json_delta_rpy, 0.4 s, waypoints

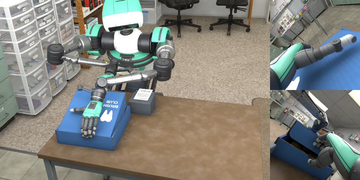R 518 0 108, 68 5 -73, 73 4 68, 53, tips 15 14 125, 21 80 125, 4 84 126, -13 79 121, -28 81 110. L 764 10 66, 18 0 -98, -98 5 -18, 64, tips 122 -15 48, 20 -95 125, 4 -93 126, -13 -92 122, -28 -91 108. Base. Camera 1814 587 926, -83 -27 -49, -29 96 -5

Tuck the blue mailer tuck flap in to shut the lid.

{"right": {"position": {"x": 1.4, "y": -0.8, "z": -20.2}, "rotation": {"roll": -0.1, "pitch": 0.4, "yaw": 0.2}, "grip": 0.57, "thumb": {"thumb_x": 0.1, "thumb_y": -0.2, "thumb_z": 0.0}, "index": {"index_x": -0.3, "index_y": 0.6, "index_z": 0.0}, "middle": {"middle_x": 0.6, "middle_y": 4.7, "middle_z": 1.1}, "ring": {"ring_x": 0.0, "ring_y": 0.2, "ring_z": 0.0}, "little": {"little_x": 0.1, "little_y": 0.2, "little_z": 0.0}}, "left": {"position": {"x": -3.7, "y": -3.2, "z": -3.8}, "rotation": {"roll": -0.5, "pitch": -4.3, "yaw": -0.4}, "grip": 0.49, "thumb": {"thumb_x": 0.3, "thumb_y": 0.4, "thumb_z": 0.1}, "index": {"index_x": 0.4, "index_y": 8.5, "index_z": 0.7}, "middle": {"middle_x": 0.6, "middle_y": 9.3, "middle_z": -0.2}, "ring": {"ring_x": 2.0, "ring_y": 9.0, "ring_z": 0.0}, "little": {"little_x": 0.8, "little_y": -1.5, "little_z": -0.6}}, "base": {"forward": 0.0, "left": -0.1, "turn_left": 0.0}}
